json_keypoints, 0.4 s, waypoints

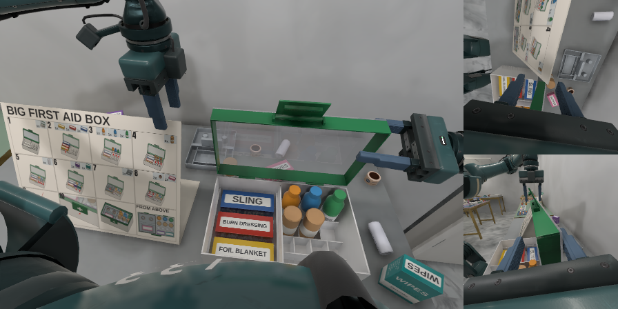R 460 -88 277, -11 99 -4, 97 12 20, 62. L 381 263 301, 0 1 -100, 99 17 0, 58. Base. Head 21 47. Camera 104 28 553, 64 24 -73, 36 -93 0
{"right": {"points": [473.6, -207.4, 282.2, 420.1, -93.1, 269.1, 500.2, -83.4, 285.9]}, "left": {"points": [381.2, 262.0, 421.1, 419.5, 269.1, 301.1, 343.0, 256.2, 301.0]}, "base": [0.0, 0.0, 0.000], "head": [0.365, 0.822]}

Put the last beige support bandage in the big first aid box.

{"right": {"points": [447.0, -215.6, 273.4, 380.7, -110.2, 248.6, 451.6, -89.3, 285.2]}, "left": {"points": [381.3, 261.9, 421.0, 419.5, 269.2, 301.0, 343.0, 256.3, 300.9]}, "base": [0.0, 0.1, 0.000]}
